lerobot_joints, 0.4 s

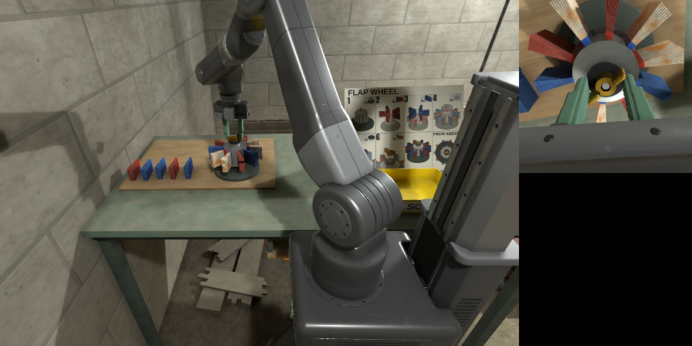R joints 53 43 74 0 63 45, 343 -483 144, 0 0 -100, -99 13 0, 37. Torso joints 466. Base. Camera 214 399 558, 4 -84 -54, -100 -3 -3
{"j1.pos": 52.9, "j2.pos": 42.8, "j3.pos": 74.1, "j4.pos": -0.1, "j5.pos": 63.0, "j6.pos": 44.8, "grip.pos": 33, "t1.pos": 466.4, "forward.pos": 0.0, "left.pos": 0.0, "turn_left.pos": 0.0}

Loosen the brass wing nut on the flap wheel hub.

{"j1.pos": 52.9, "j2.pos": 42.8, "j3.pos": 74.1, "j4.pos": -0.1, "j5.pos": 63.1, "j6.pos": 42.4, "grip.pos": 57, "t1.pos": 466.4, "forward.pos": 0.1, "left.pos": 0.0, "turn_left.pos": 0.0}
